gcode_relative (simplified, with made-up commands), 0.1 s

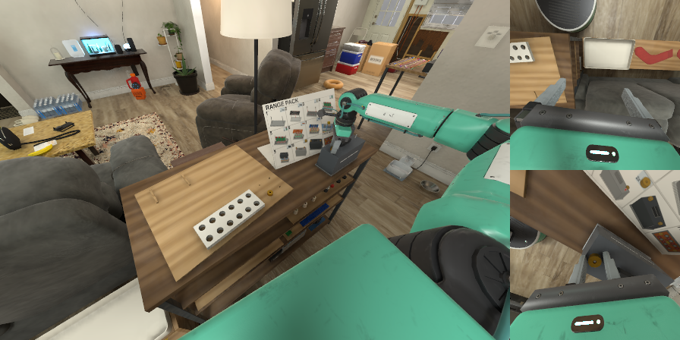R 503 -618 133, 0 1 -100, 77 -64 0, 32. L 405 349 367, 0 0 -100, 0 100 0, 110. Base. Head -28 45. Camera 126 -38 602, 63 -33 -71, -46 -89 0

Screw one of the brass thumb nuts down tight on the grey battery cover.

T1 G91 G1 X-0.2 Y-0.7 Z0.1 A0.2 B0.3 C11.8 S31.7
